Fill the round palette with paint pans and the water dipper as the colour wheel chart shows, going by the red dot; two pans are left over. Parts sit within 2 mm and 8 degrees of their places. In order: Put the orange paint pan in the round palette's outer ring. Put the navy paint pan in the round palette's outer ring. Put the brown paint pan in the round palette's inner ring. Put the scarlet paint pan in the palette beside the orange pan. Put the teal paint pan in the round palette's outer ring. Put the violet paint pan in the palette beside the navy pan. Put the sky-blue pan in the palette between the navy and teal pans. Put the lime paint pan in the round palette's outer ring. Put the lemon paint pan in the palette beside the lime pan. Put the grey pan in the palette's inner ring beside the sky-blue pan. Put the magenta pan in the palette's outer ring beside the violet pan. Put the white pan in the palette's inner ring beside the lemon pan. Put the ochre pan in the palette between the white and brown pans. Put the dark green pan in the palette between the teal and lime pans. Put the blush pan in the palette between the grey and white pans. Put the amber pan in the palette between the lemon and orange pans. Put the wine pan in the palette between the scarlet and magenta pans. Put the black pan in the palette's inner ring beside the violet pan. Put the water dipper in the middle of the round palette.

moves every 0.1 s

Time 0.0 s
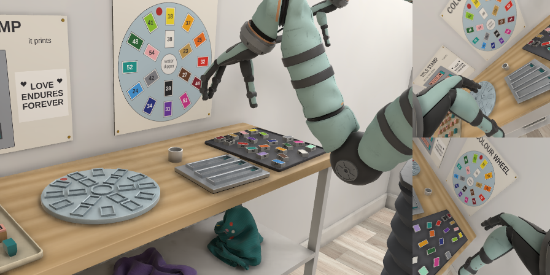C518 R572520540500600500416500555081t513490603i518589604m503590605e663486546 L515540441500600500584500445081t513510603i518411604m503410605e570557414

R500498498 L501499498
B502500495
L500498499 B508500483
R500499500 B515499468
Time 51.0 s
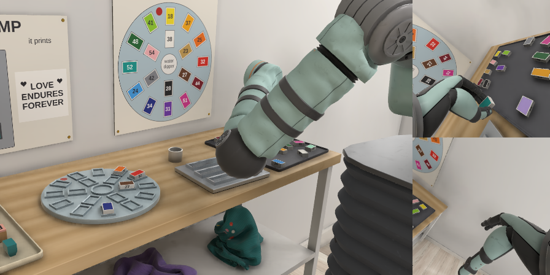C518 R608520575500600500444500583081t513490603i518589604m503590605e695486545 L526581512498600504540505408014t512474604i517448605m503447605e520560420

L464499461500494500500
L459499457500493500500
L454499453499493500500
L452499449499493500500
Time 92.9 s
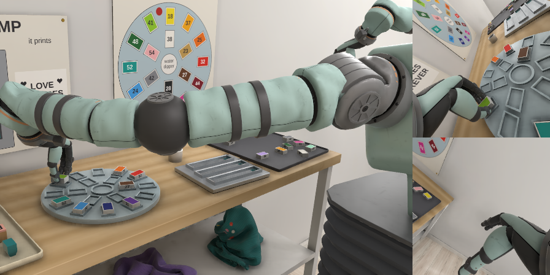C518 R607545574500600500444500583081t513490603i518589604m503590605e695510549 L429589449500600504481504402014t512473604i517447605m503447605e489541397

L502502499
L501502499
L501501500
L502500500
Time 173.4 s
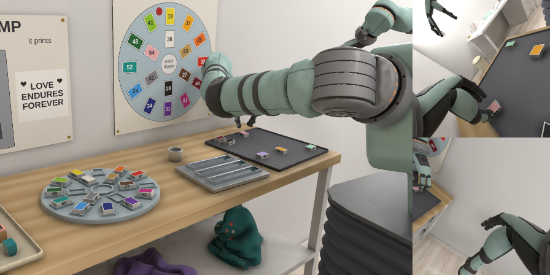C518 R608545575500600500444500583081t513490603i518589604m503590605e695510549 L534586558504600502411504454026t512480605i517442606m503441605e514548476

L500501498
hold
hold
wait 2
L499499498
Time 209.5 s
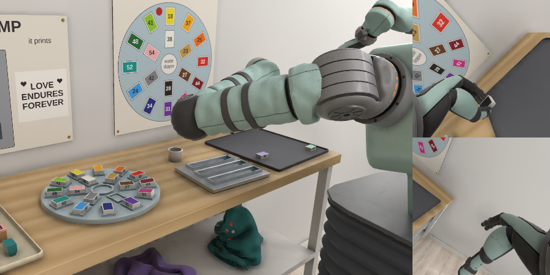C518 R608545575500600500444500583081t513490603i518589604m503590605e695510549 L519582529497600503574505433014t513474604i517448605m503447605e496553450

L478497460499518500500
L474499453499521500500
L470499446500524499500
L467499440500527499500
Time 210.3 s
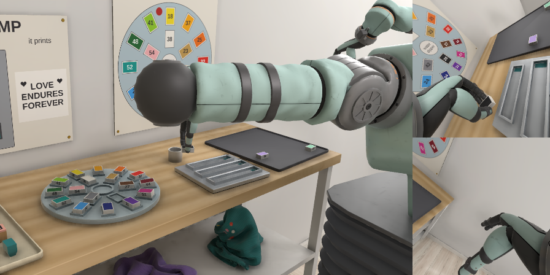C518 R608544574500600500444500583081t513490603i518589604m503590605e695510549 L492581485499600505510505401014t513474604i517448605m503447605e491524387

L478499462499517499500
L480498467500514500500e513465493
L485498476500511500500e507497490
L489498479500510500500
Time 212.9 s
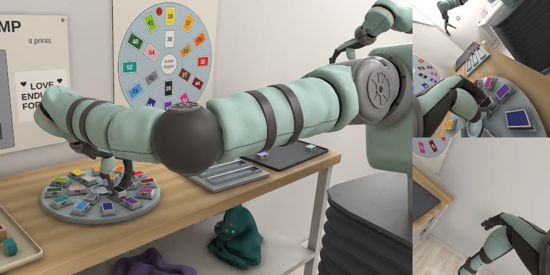C518 R607545574500600500444500583081t513490603i518589604m503590605e695510549 L462588437503600503435504424014t512474604i517448605m503447605e499539374

L501498499
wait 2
L501499500501499501500
L500500500
L501502499
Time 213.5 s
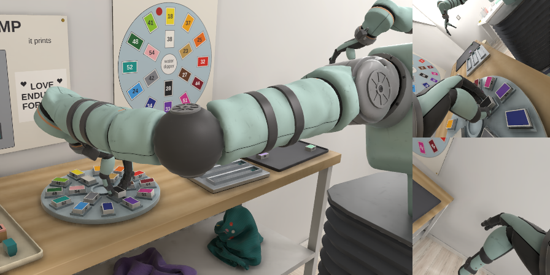C518 R607545574500600500444500583081t513490603i518589604m503590605e695510549 L461588437502600504436505423014t512474604i517448605m503447605e499540374

L501503499
L501503500
L501502500
hold
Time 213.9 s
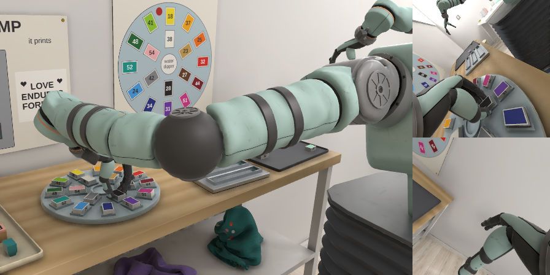C518 R608545574500600500444500583081t513490603i518589604m503590605e695510549 L461590437502600504436505423014t512474604i517448605m503447605e499541374

hold
Lt501493499i500505499m500503499
L501499499t500499500i500500501m500501500
Lt500501500i500499500m500499500
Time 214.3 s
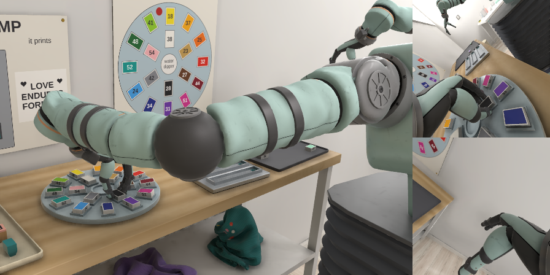C518 R608545574500600500444500583081t513490603i518589604m503590605e695510549 L461590437502600504436505423016t512475604i517447605m503447605e499541374

Lt500501499i500498499m500498500
Lt500502499i500498499m500497500
L501498499t500502500i500497500m500496500
L501495500t500502500
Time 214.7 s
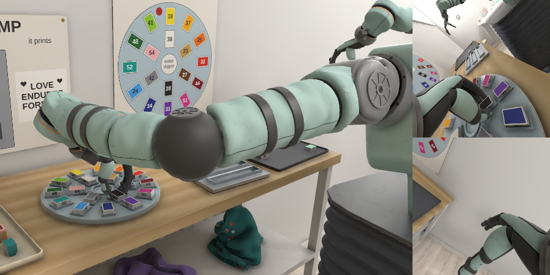C518 R607545574500600500444500583081t513490603i518589604m503590605e695510549 L461590437502600504436505423020t512477604i517445605m503445604e499541374

L502491500
L503485503t501501500i500499500
L504481507t501503500i500496500m500497500
L507480517499499500500t501509500i500491500m500491500
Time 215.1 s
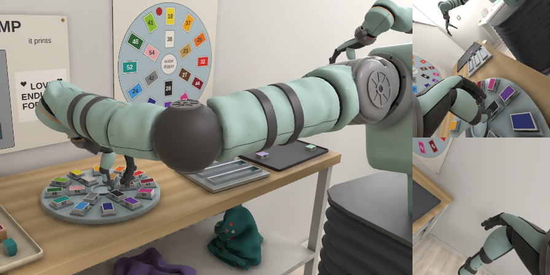C518 R607545574500600500444500583081t513490603i518589604m503590605e695510549 L462585439502600504436504424024t512479604i517443605m503442605e499538374

L511482530t500512501i500488501m500488501
L515487542500499500500i500491500
L519492553500498501500t500505500
L521496559500498501500
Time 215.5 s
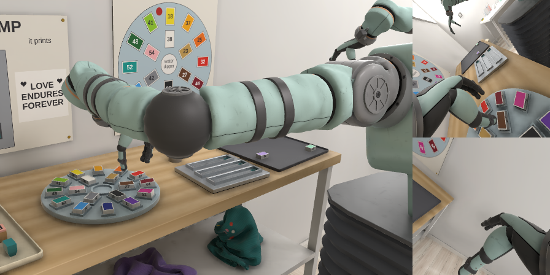C518 R608545574500600500444500583081t513490603i518589604m503590605e695510549 L469580456502600502437503422047t512490605i517431605m503431605e495535381

L522497562500498501500
L522498564500498501500
L522498563500498501500
L520498557
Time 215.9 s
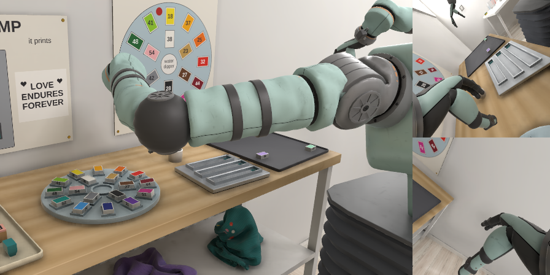C518 R607545574500600500444500583081t513490603i518589604m503590605e695510549 L479580484501600500439500420048t512491604i517431605m503430605e488542399

L517500548501499501500
L513505535
L509509522501499500500
L505509511
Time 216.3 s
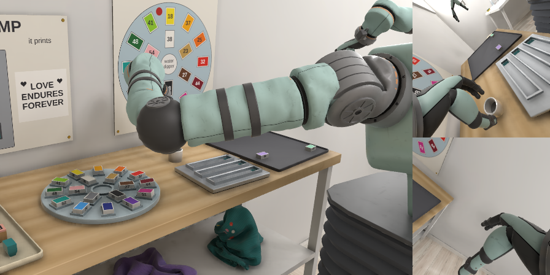C518 R608545574500600500444500583081t513490603i518589604m503590605e695510549 L485582500500600500440500420048t512491604i517431605m503430605e487547413

L503506503
L501502500
hold
hold
hold
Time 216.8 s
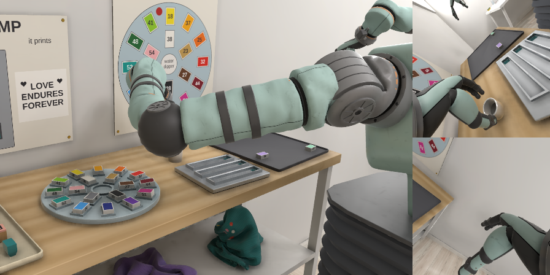C518 R608545574500600500444500583081t513490603i518589604m503590605e695510549 L486584501500600500441500420048t512491604i517431605m503430605e488548414

L501505499
L500511499499499501500
L500511499
L501509499500500500500t500496500i500503500m500503500
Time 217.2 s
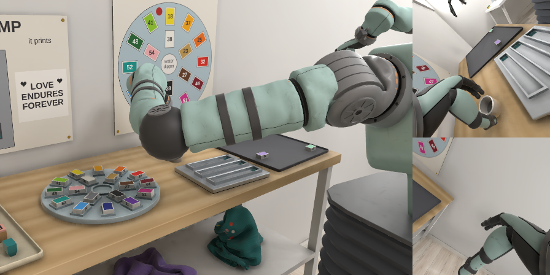C518 R608545574500600500444500583081t513490603i518589604m503590605e695510549 L485588501499600500441499419048t512491604i517431605m503430605e488550414

L501506499t500494500i500505500m500505500
L500502499i500505500m500505500
Lt500496500i500505500m500505500
Lt500496500i500505500m500506500
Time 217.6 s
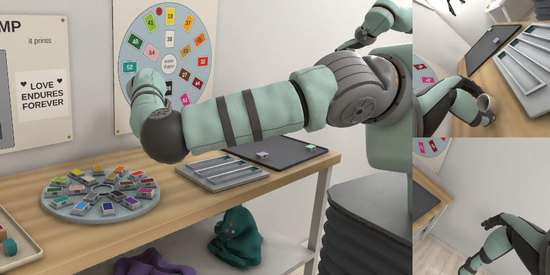C518 R608545574500600500444500583081t513490603i518589604m503590605e695510549 L485591501500600500441500419037t513485604i517436605m503436606e488551414

Li500505500m500506500
Lt500501500i500499500m500506500
Lt501495499i500503499m500501499
Lt501488498i500506499m500502499
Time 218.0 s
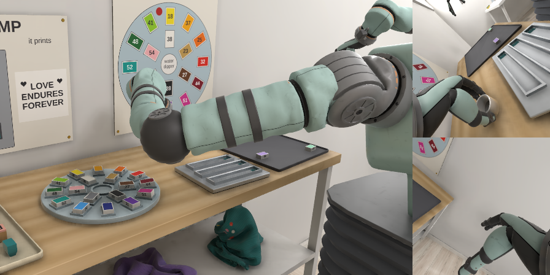C518 R608545574500600500444500583081t513490603i518589604m503590605e695510549 L485590501500600500441500419034t513485604i517438605m503440606e488551414

Lt501487498
Li500506499m501503499
Lt500489498i500508498m501505498
Lt500489498
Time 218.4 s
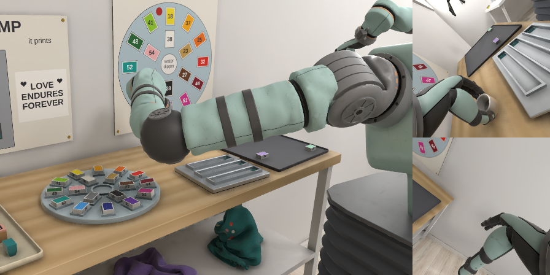C518 R608545574500600500444500583081t513490603i518589604m503590605e695510549 L485590501500600500441500419032t513483604i518439605m503439605e488551414

Lt500488498
Lt500487498m500505499
L501495499i499508499
L501491499t501486497
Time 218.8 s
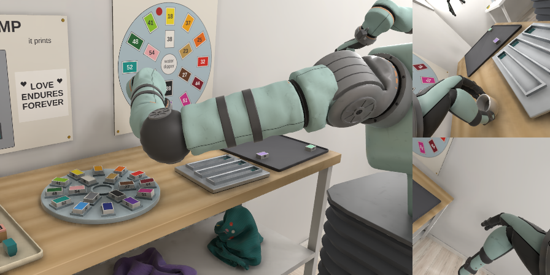C518 R608545574500600500444500583081t513490603i518589604m503590605e695510549 L485590501500600500441500419032t512483605i518439605m503439605e488551414

L500486498
L498481495i500509498
L493479485500499500500t501486497m500506498
L487480473500497500500
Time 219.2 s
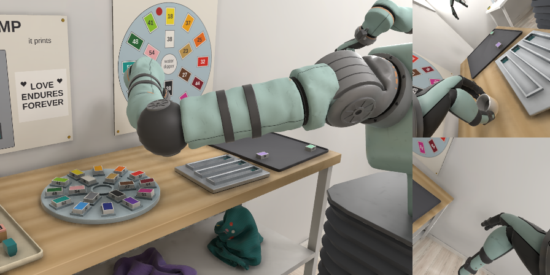C518 R608545575500600500444500583081t513490603i518589604m503590605e695510549 L483583498499600500442500419031t513483604i518439605m503439605e487547411

L479486459500496500500t501485497i499510498
L473492447500496500500t501484496m501506498
L470496440500495499500
L468498438499495499500
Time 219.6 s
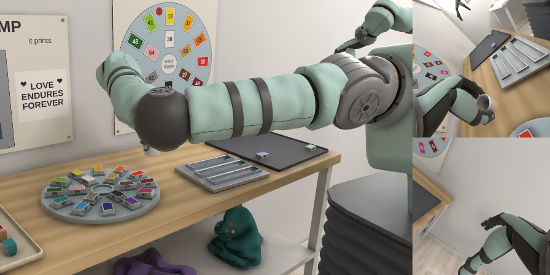C518 R608545574500600500444500583081t513490603i518589604m503590605e695510549 L471579477500600501448500415031t513483604i518439605m503439605e490538393

L467499438499495500500e512487470
L469500440499495500500
L475502449499496500500
L480504460499497500500
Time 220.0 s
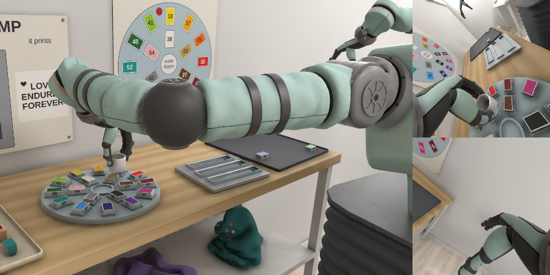C518 R608545574500600500444500583081t513490603i518589604m503590605e695510549 L457579452500600501454501411031t513483604i518439605m504439605e494533381

L488509474499498500500
L495513487
L498511494499499501500
L500506498
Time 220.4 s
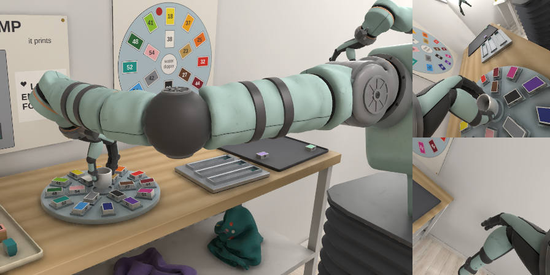C518 R607545574500600500444500583081t513490603i518589604m503590605e695510549 L452585445500600500456500410031t513483604i518439605m504439605e495536380

L502502499
hold
hold
hold
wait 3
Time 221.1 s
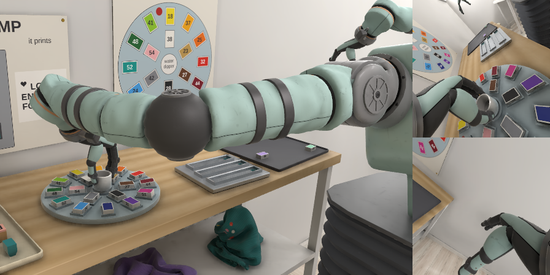C518 R607545574500600500444500583081t513490603i518589604m503590605e695510549 L452586445500600500456500410031t513483604i518439605m504439605e495536379

L501499500500500498500
L501500500500500497500
L500501500
L501502499t502484496
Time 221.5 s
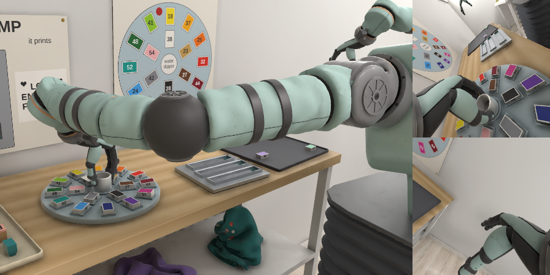C518 R607545574500600500444500583081t513490603i518589604m503590605e695510549 L452587445503600500456501410031t513483604i518439605m504439605e495537381

L502502499
L502502500
L501500500
hold
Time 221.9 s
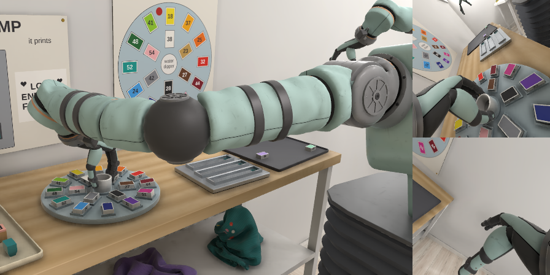C518 R608545574500600500444500583081t513490603i518589604m503590605e695510549 L452588445502600500456501410031t513483604i518439605m504439605e495538381

hold
Lt501492499i500505499m500503500
Lt499500500i500500501m500500501
Lt500501500i500499500m500499500
Lt500501500i500498500m500498500
Lt500502500i500498499m500498499
L501498499t500502500i500497500m500497500
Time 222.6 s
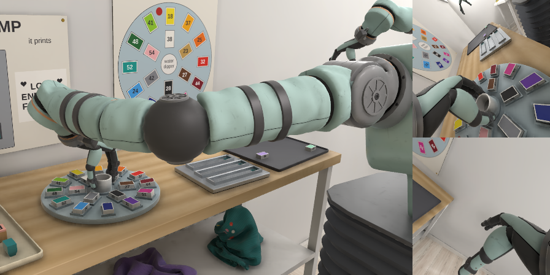C518 R607545574500600500444500583081t513490603i518589604m503590605e695510549 L452588445502600500456501410036t513486604i518437605m503437605e495538381

Lt500506500i500494500m500493500
hold
hold
hold
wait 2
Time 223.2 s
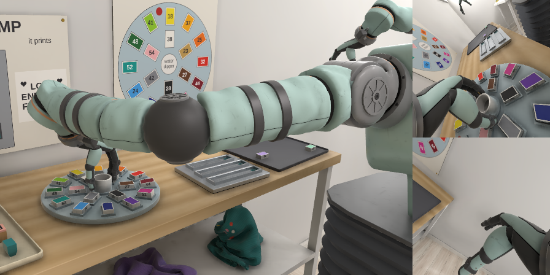C518 R607545574500600500444500583081t513490603i518589604m503590605e695510549 L452588445502600500456501410048t513491604i518431605m503430605e495538381

L502496500
L502494500
L501490499
L501484499
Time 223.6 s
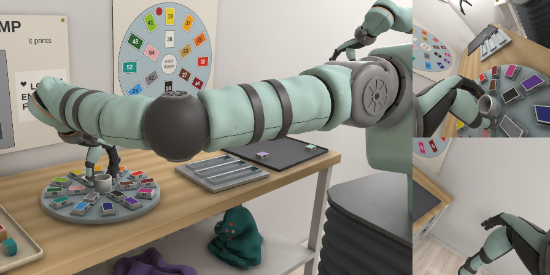C518 R607545574500600500444500583081t513490603i518589604m503590605e695510549 L452586445502600500456501410048t513491604i518431605m503430605e495536381

L502478498t500505500i500495500m500495500
L504472494t500510500i500489500m500490500e501493497
L506468487t500510500m500490500e503494493
L508466477e507492487
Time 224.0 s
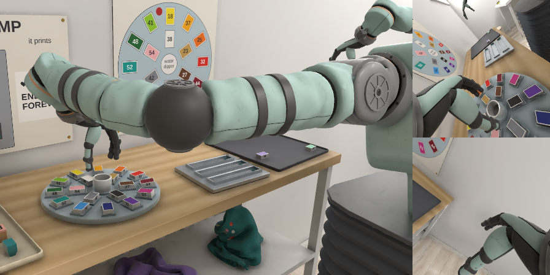C518 R607545574500600500444500583081t513490603i518589604m503590605e695510549 L453574442502600500456501410065t513499605i518422606m503422606e496532378

L511466468e512493481
Re499500500 L513467459e516493478
L514471458
L512476463
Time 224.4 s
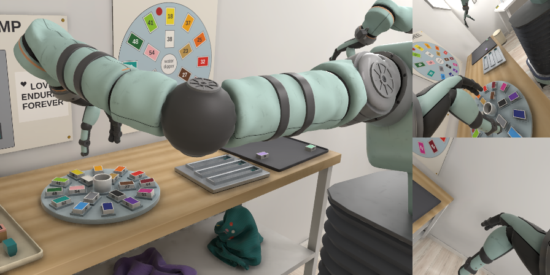C518 R608544574500600500444500583081t513490603i518589604m503590605e695510549 L457560426501600501456501410070t513502604i518420605m503420606e503530367

L509483472
L506490483e504504496
L504494492e500506500
L502497497
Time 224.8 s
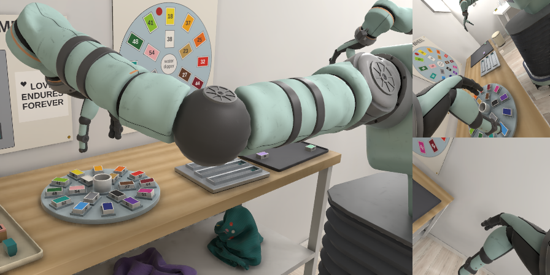C518 R607545574500600500444500583081t513490603i518589604m503590605e695511550 L459556417502600500456501410070t513502604i518420605m503419606e506532364

hold
hold
hold
hold
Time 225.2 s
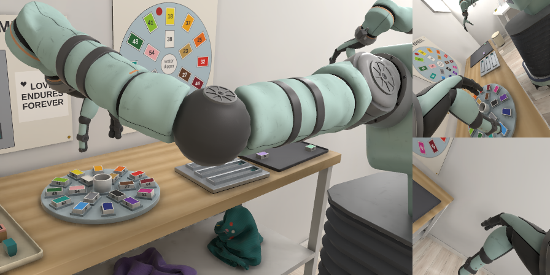C518 R608544574500600500444500583081t513490603i518589604m503590605e695510549 L459555417502600500456501410070t513502604i518420605m503419606e506531364

hold
hold
hold
hold
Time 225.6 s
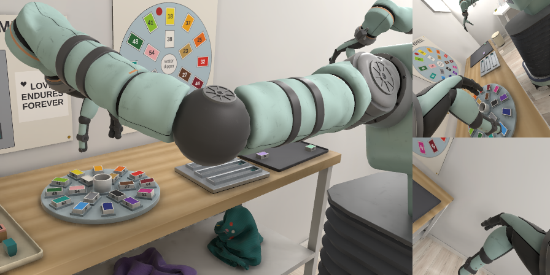C518 R607545574500600500444500583081t513490603i518589604m503590605e695510549 L459556417502600500456501410070t513502604i518420605m503419606e506531364

hold
hold
hold
hold
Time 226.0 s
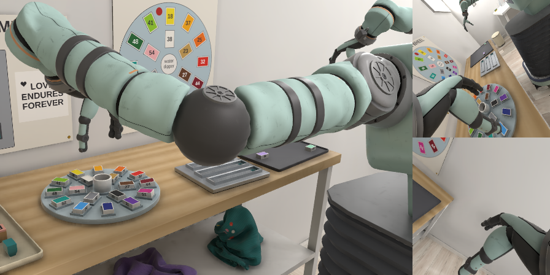C518 R607545574500600500444500583081t513490603i518589604m503590605e695510549 L459556417502600500456501410070t513502604i518420605m503419606e506531364

done
